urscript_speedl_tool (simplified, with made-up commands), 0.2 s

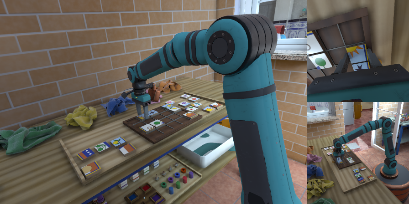R -94 413 870, 0 100 0, -62 0 78, 53. Camera 457, -3 37 93, 100 9 0

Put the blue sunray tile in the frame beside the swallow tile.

speedl(in_tool([0.000, 0.000, 0.000, 0.00, 0.00, 0.00]), a=5)
rq_move(97)
